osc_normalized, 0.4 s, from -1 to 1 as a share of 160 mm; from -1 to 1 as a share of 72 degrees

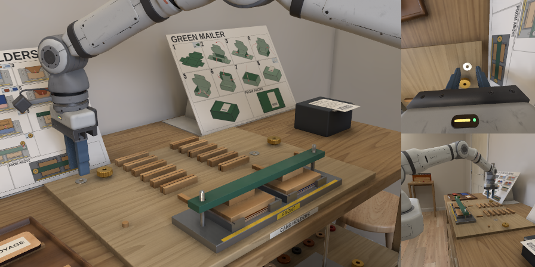R 758 214 869, 0 0 -100, 98 -21 0, 36. Base. Camera 101 644 1191, 59 -74 -33, -79 -62 -2

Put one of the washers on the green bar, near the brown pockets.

[-0.006, 0.000, -0.018, 0.000, 0.000, 0.000, 0.35, 0.000, 0.000, 0.000]
